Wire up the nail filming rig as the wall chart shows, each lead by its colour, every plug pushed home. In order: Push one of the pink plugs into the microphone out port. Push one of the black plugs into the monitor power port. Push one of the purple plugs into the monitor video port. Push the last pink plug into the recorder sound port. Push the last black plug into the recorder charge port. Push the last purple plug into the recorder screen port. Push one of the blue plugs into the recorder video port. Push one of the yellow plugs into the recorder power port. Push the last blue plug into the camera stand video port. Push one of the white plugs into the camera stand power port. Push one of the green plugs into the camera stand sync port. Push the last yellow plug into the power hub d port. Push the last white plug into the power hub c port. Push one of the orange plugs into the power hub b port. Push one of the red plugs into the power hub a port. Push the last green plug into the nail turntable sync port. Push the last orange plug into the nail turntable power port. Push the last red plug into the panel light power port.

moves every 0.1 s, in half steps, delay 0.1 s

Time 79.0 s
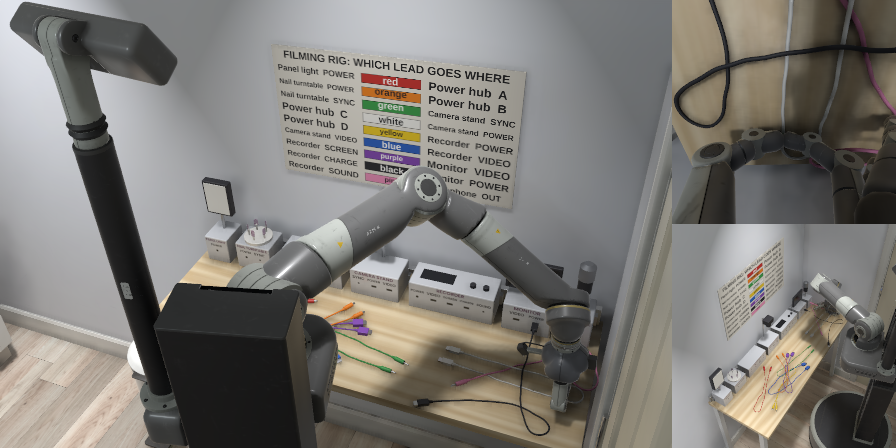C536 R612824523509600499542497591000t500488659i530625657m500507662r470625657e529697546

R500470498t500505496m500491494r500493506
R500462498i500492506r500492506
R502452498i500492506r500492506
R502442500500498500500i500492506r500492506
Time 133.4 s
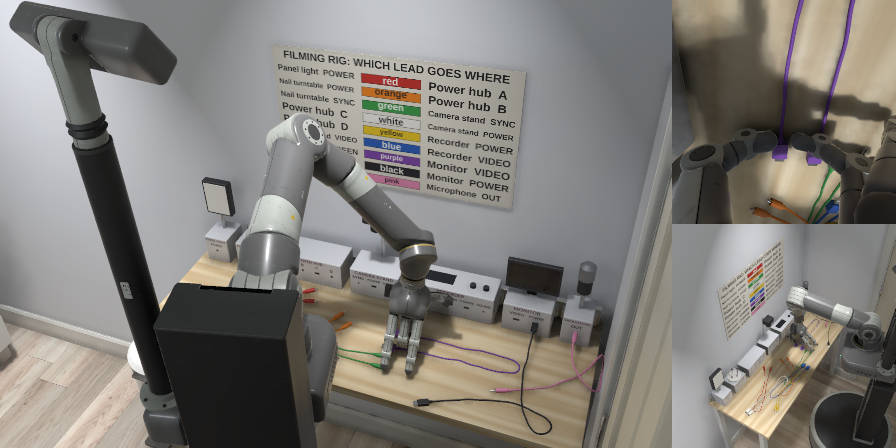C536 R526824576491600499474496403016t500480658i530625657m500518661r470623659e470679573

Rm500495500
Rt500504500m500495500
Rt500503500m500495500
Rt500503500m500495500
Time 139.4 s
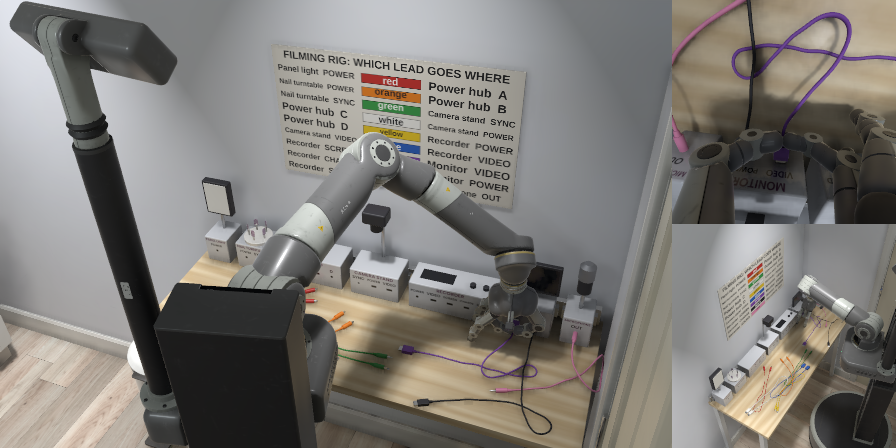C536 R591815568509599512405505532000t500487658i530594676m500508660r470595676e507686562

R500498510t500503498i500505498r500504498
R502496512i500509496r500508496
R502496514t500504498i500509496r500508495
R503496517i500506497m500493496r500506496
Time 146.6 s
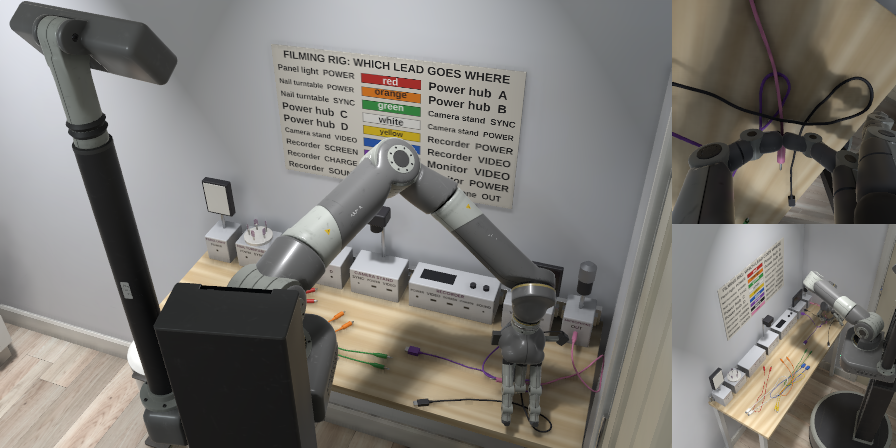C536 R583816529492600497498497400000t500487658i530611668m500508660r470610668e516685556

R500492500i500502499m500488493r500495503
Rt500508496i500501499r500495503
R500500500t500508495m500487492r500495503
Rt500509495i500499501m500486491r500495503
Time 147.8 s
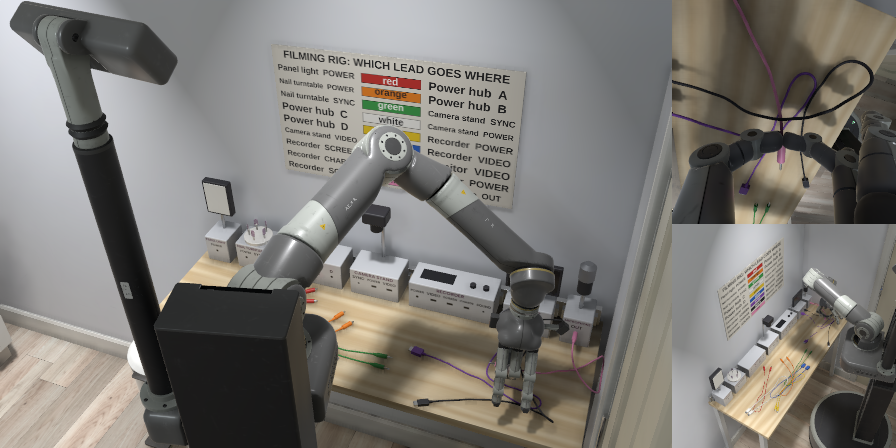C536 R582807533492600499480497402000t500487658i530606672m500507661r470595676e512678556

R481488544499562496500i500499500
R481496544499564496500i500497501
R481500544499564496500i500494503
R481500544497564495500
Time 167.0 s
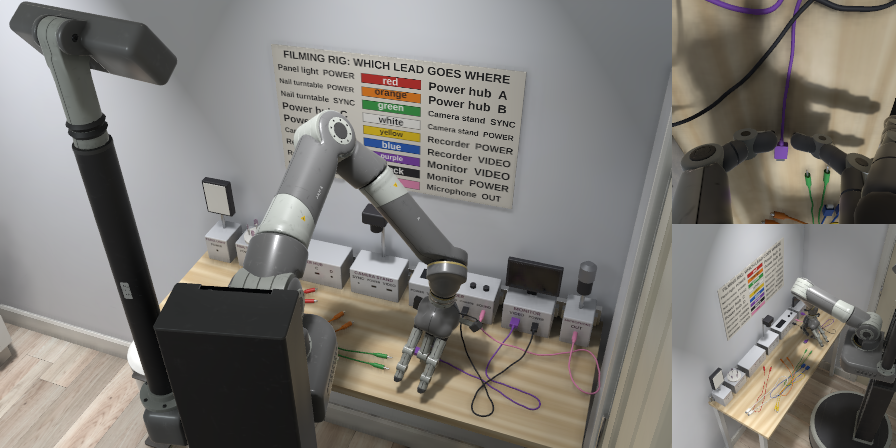C536 R539821558491600502448497414015t500480658i530625657m500518660r470625657e483677570

R493518503t500504500m500496500
R498508502t500505500m500495500
Rm500495500
R498502500t500504500m500495500
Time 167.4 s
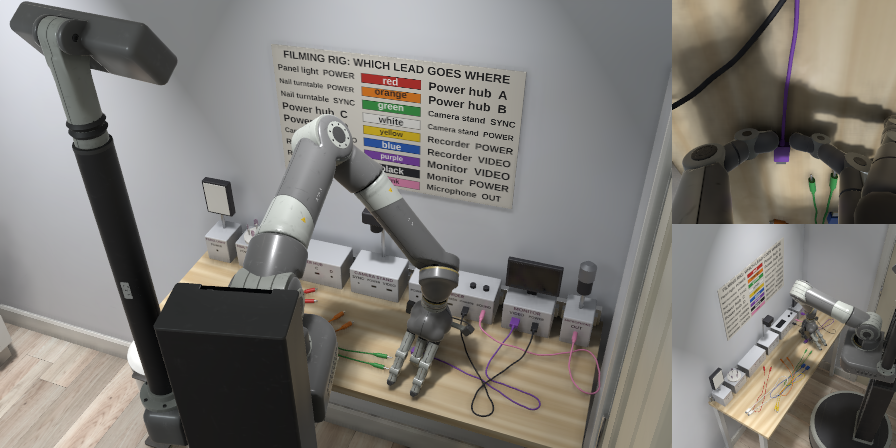C536 R537825559491600502448497414009t500483658i530625657m500515660r470625657e483678570

Rt500503500m500495500
Rt500503500m500495500
Rt500504500m500495500
Rt500504500m500499500
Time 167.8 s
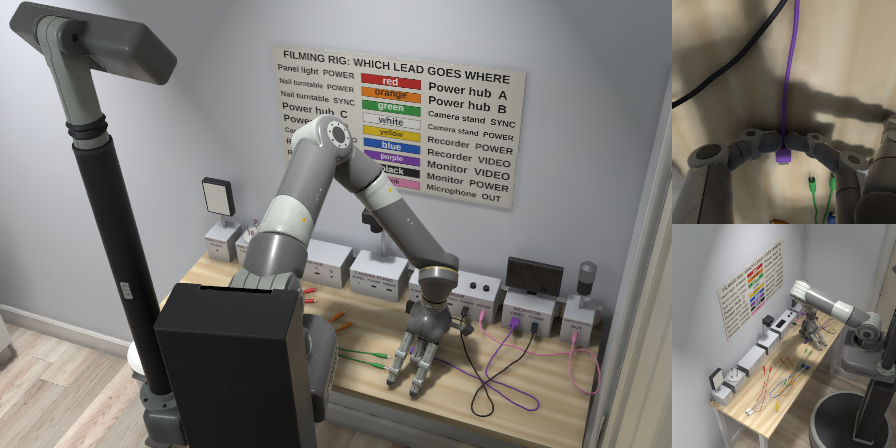C536 R537825559491600502448497414001t500486658i530625657m500510660r470625657e483678570

Rt500502498i500498502m500494497r500498502
Rt500502498i500495505r500497503
R500502498t500502498i500494505r500496504
R500496500i500496503r500494505
R500490500i500499501r500493506
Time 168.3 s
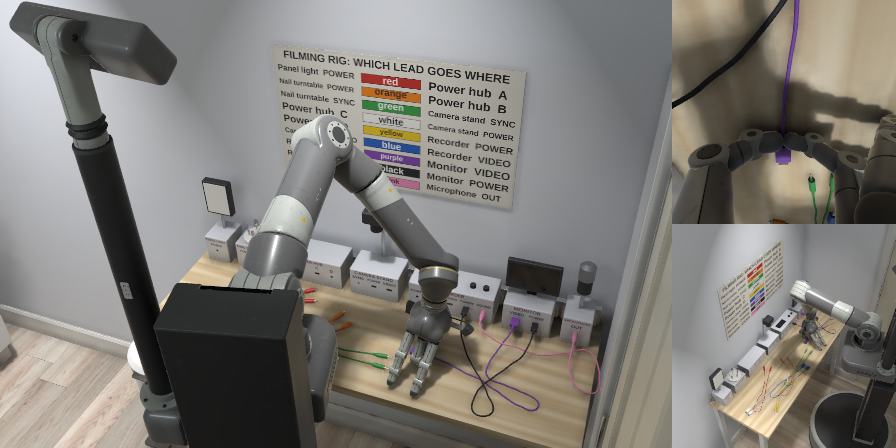C536 R537825559491600502448497414000t500487657i530620661m500509660r470622659e483678570

R500478500i500501499r500494505
R500470500i500502499r500494504
R500462500i500499501r500496503
R500460500i500497502r500496503
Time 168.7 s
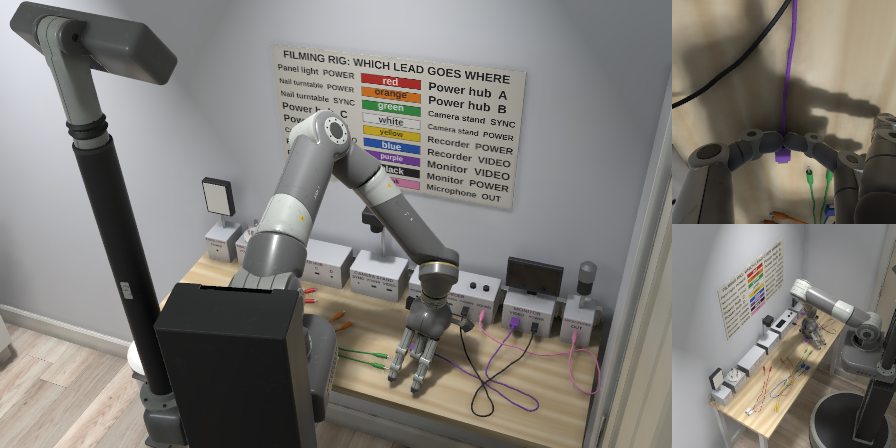C536 R537819559491600502448497414000t500487658i530618663m500509660r470613666e481673569

R502468500r500494504
R500482500i500498501r500496502
Ri500496503
Ri500494504r500497501
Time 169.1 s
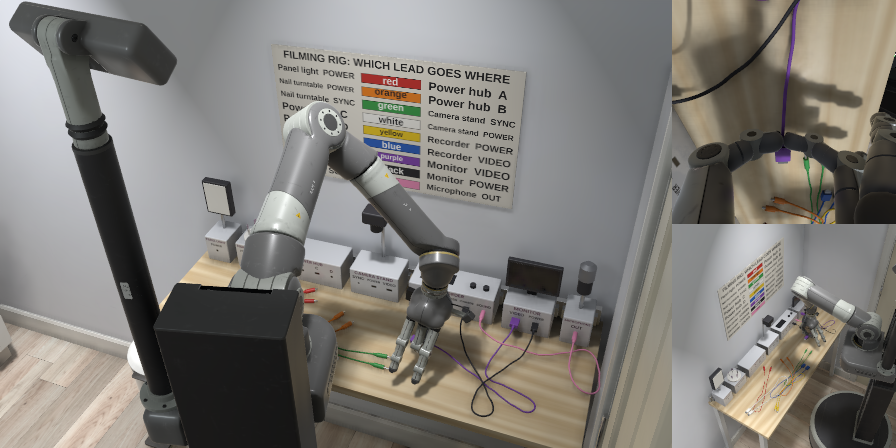C536 R537814559491600502448497414000t500487658i530614665m500509660r470608669e480670568

hold
hold
R504488503500506500500i500497501r500499501
R505476505500514500500
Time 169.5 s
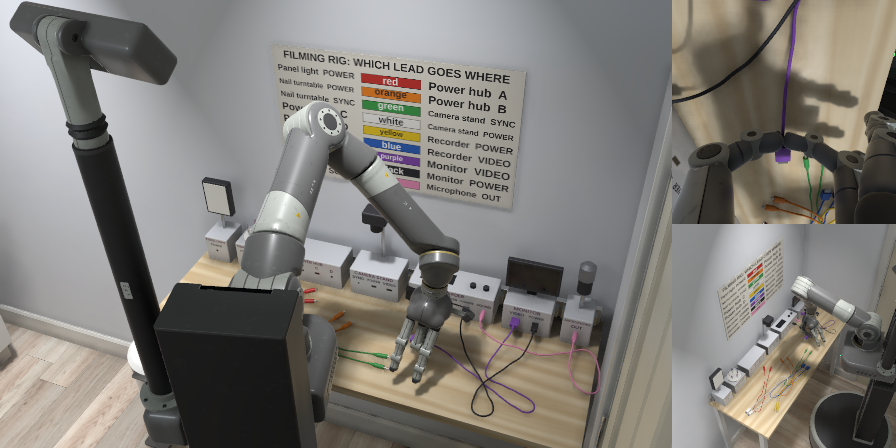C536 R537814559491600502448497414000t500487658i530609669m500509660r470606670e480670568

R506468511500528500500i500498501
R510466516500540500500r500501500
R515472521500550500500i500501500r500502499
R519480523500560500500i500503499r500503498
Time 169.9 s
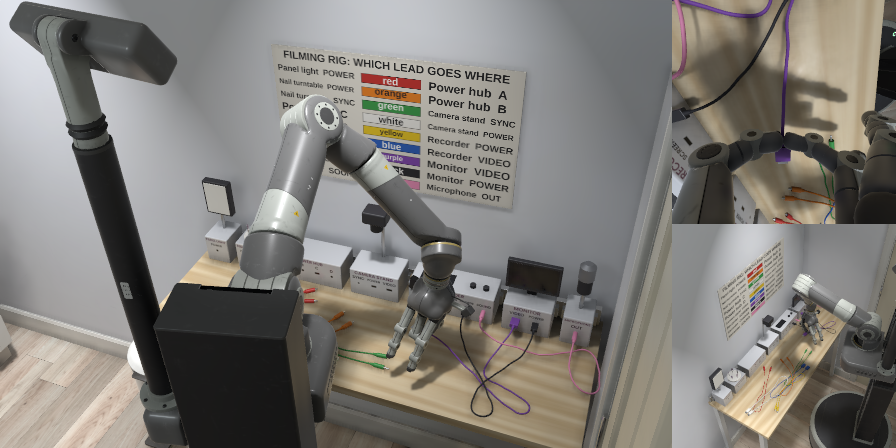C536 R538807561491600504432497427000t500487658i530606670m500509660r470606671e479665566

R520488525500564500500i500504498r500504498e498500500
R518496525500564500500i500504497r500504497e499508504
R516502525500564500500r500504498
R518502527500562500500i500503498r500502498
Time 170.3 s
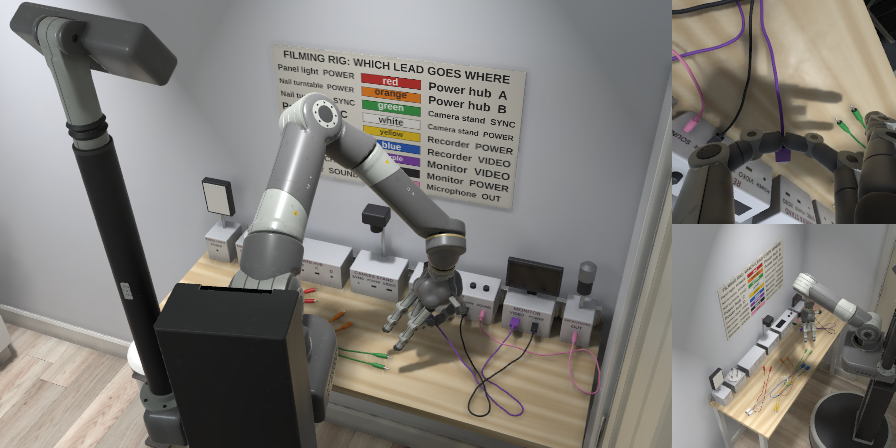C536 R543804568494600508404497473000t500487658i530610668m500509660r470610668e479664566

R518510525500560500500r500502498
R518518525500558500500i500502499r500503498
R516526529500548498500r500502499
R515530531502536498500
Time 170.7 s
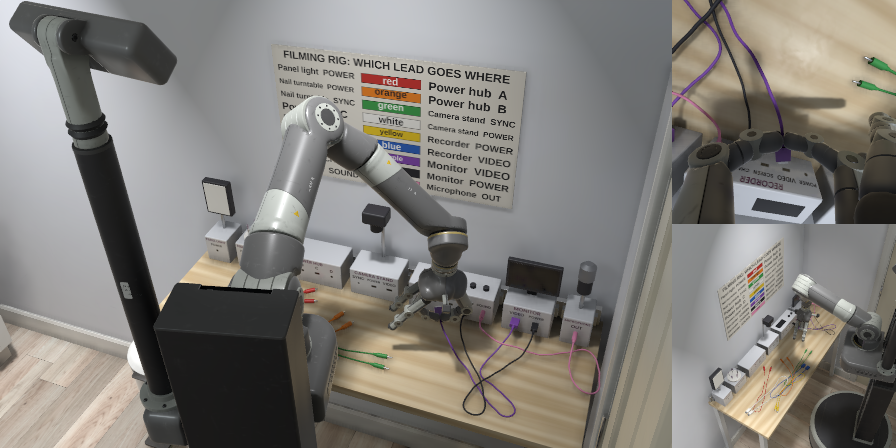C536 R547807573498600509401496513000t500487658i530613666m500509660r470613666e479667567

R514528528502522500500i500501499r500501499
R512522524500510500500
R507514517
R504508511i500499501r500499501
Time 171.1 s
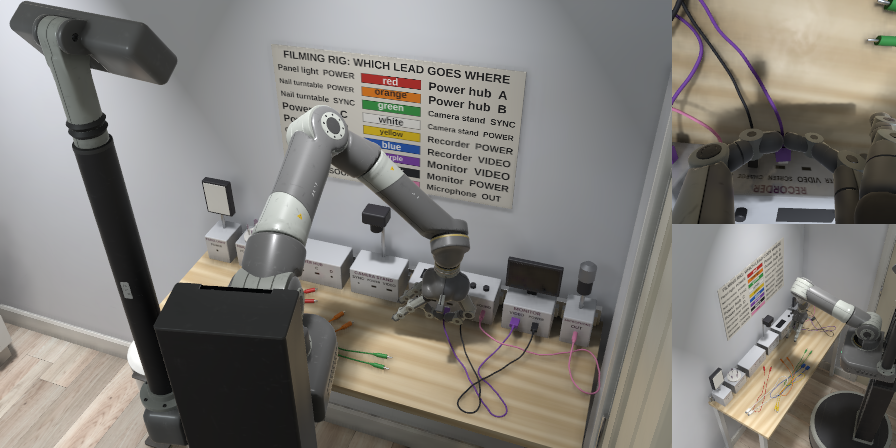C536 R550813579500600509405497532000t500487658i530614665m500509660r470616664e481674569

Ri500496502r500497502
R502500500i500495503r500496503
R500500502i500496503
Ri500496503r500496502
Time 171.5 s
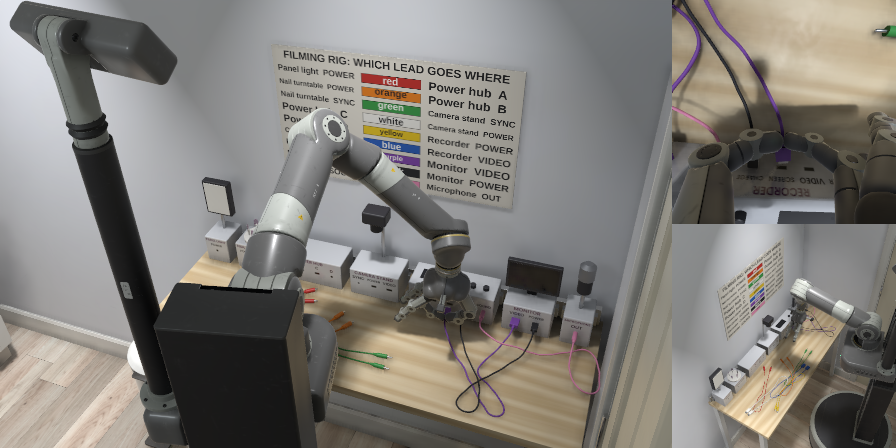C536 R551814580500600509405497532000t500487658i530611668m500509660r470613666e482675569

hold
R500500500500502500500
Rr500496502
hold
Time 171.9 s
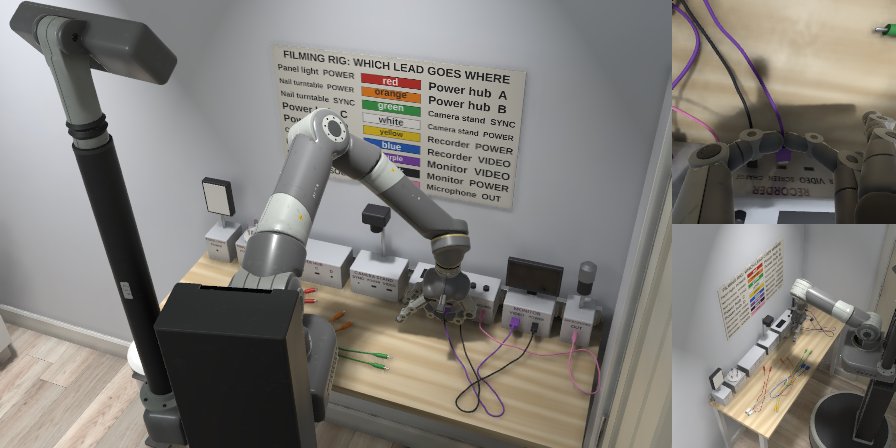C536 R551814580500600509405497532000t500487658i530607670m500509660r470609668e481675569

hold
R503498505
R506500511
R508502511
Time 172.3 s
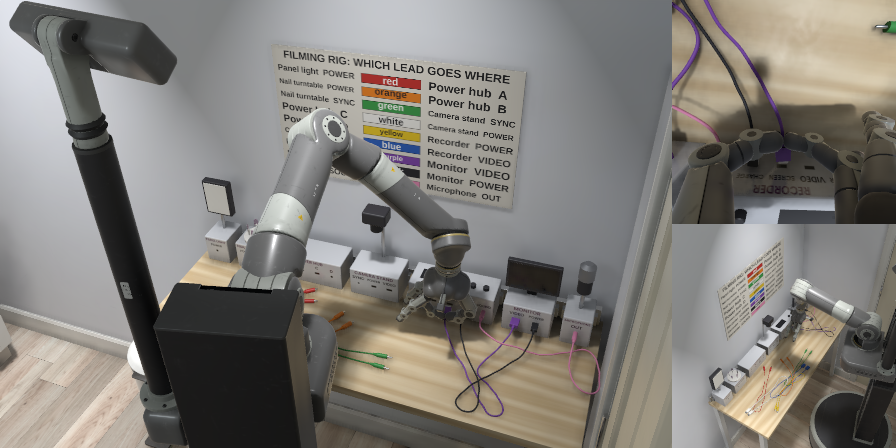C536 R551814582500600510406497533000t500487658i530607670m500509660r470606670e482675570

R505502509
R503502509
R503504509
R503506507
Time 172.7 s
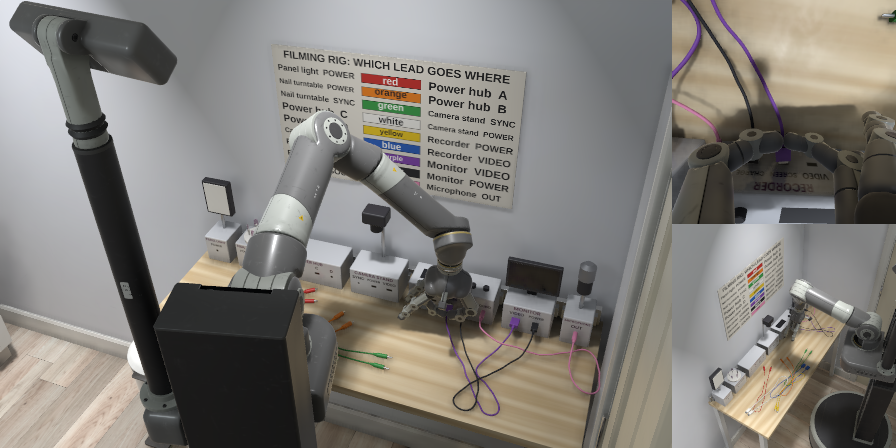C536 R552814583500600509406497533000t500487658i530607670m500509660r470606670e482676570

R501504504
R499502508i500499500
R496500512
R496498514i500500499r500501500
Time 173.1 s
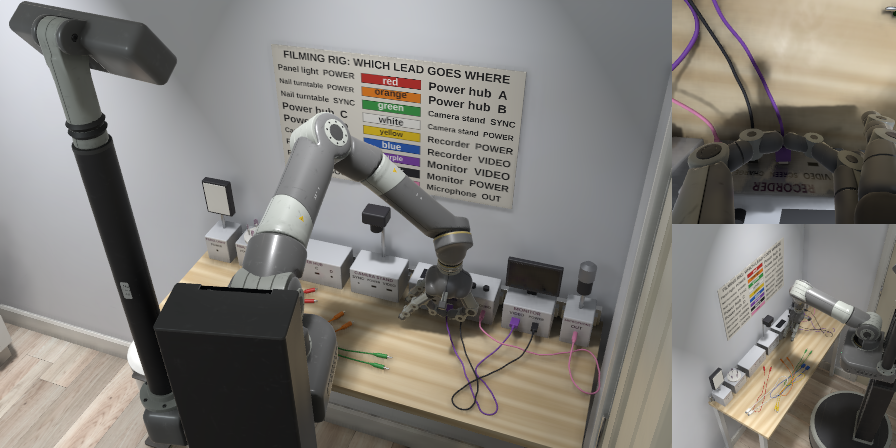C536 R552815584500600509406497533000t500487658i530606671m500509660r470606670e482677570

R498498516i500502499r500502499
R499498518i500504498r500504498
R503498521i500505498r500504498
R505500521i500504498r500504497
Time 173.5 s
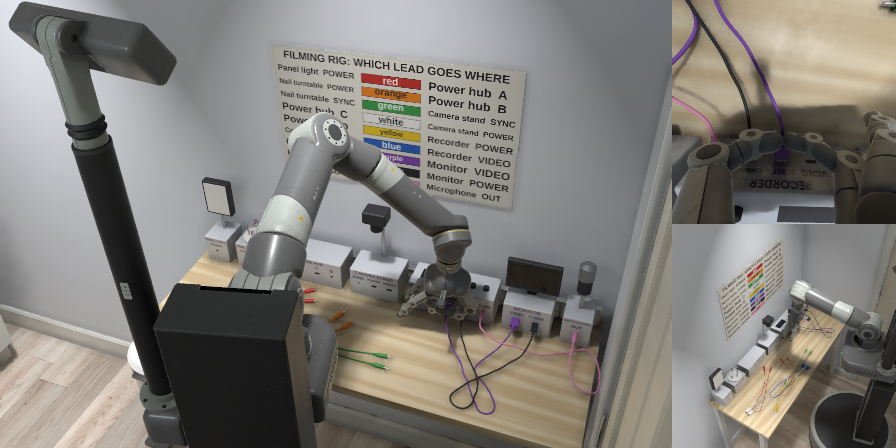C536 R552815586500600509406497533000t500486658i530609669m500508660r470609669e482677570

R505500523i500503498r500503498
Ri500504497m500495497
Rt500504498i500502498m500494497r500501500
Ri500499500m500493496r500498501
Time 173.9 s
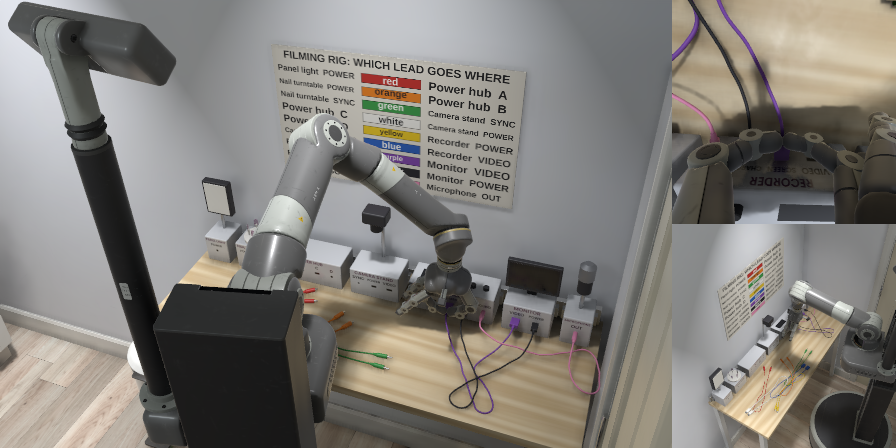C536 R552815586500600509406497533000t500486657i530614666m500508660r470613666e482678570

Rt500505498r500496502
Ri500497502m500492496r500498501
R498498510t500502498i500502499m500496497r500504498
R495500503t500497500i500508494m500504499r500510493
Rt500494500i500512490m500509500r500513490
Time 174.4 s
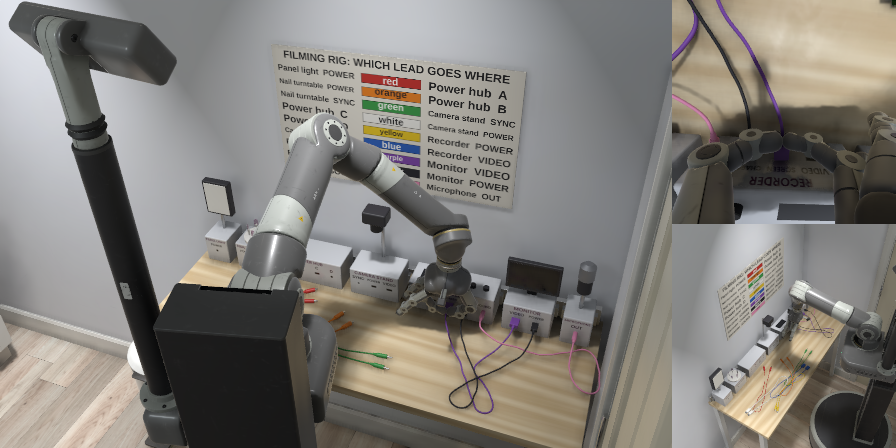C536 R552815586500600510406497533000t500486658i530613666m500508660r470613666e482677570

R497500504t500494501i500511491m500511501
R500496502t500494501m500508501
R500492498i500503498m500503501
R493484491t500497500r500501499
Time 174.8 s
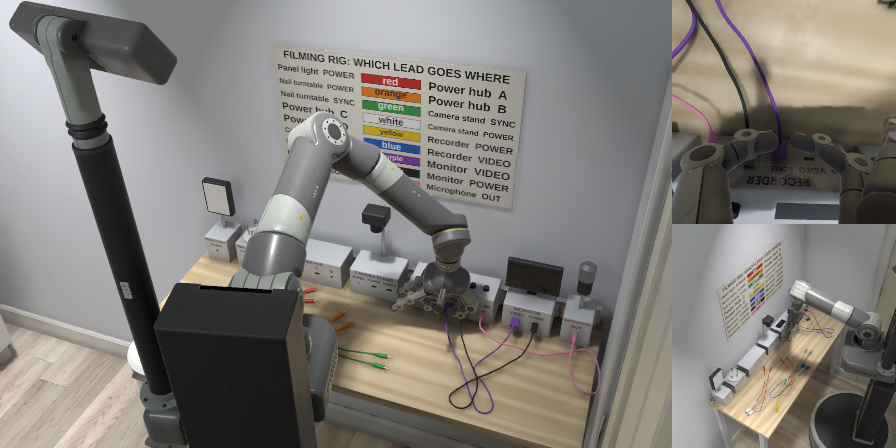C536 R552814587500600510406497533015t500480658i530625657m500518660r470624658e481677570

R484474483t500499500
R463464480t500501500
R436460482498500500500
R407460488496502501500e418452491
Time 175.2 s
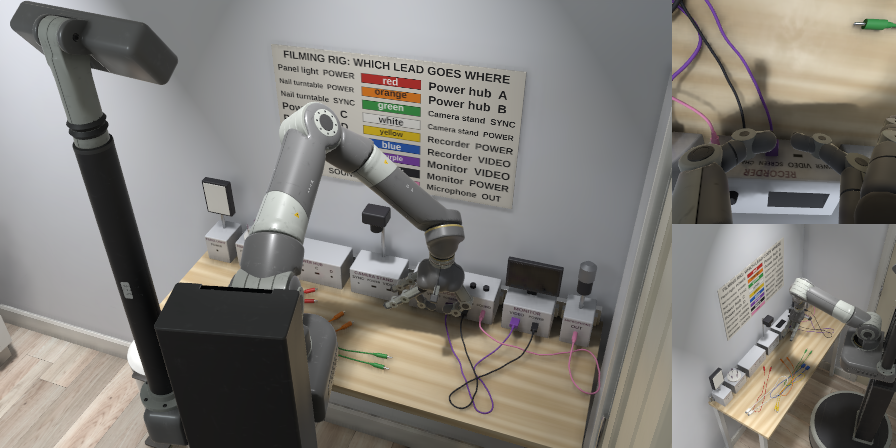C536 R543807583500600510406497533016t500479658i530625657m500518661r470624657e474668568

R384462492494502501500
R371466496494502501500
R365470499494502501500
R365470499494502501500
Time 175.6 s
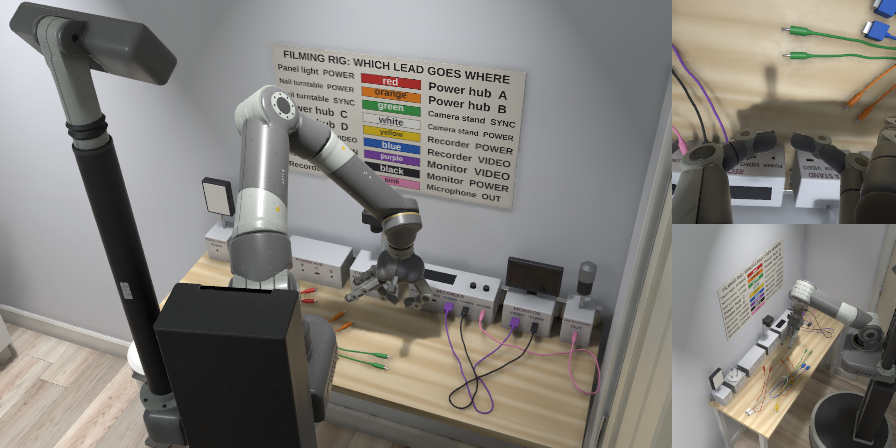C536 R520800582500600507406498534015t500480658i530625657m500518661r470625657e457659566

R364470501493500503500
R364468501493500503500
R365468499492502501500
R365468499494502501500e402474438
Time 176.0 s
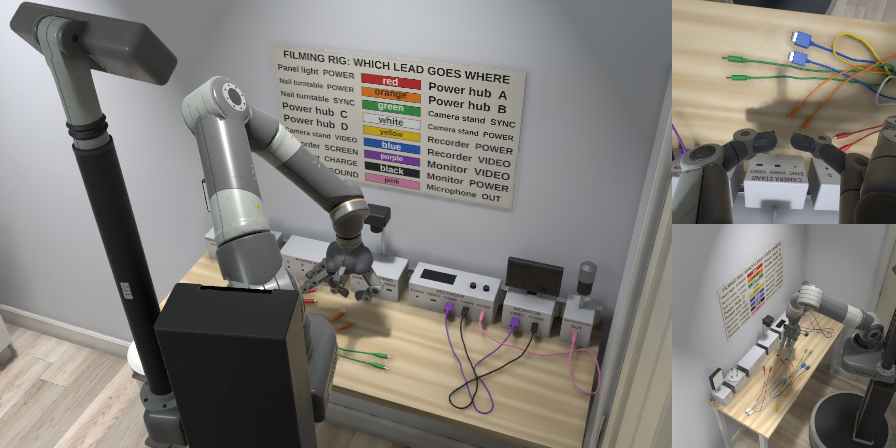C536 R489793582500600503406499535015t500480658i530625657m500518661r470625657e435649556

R364470501493502503500e411476434
R364470501493502503500
R368470500494502501500
R381472500494502501500
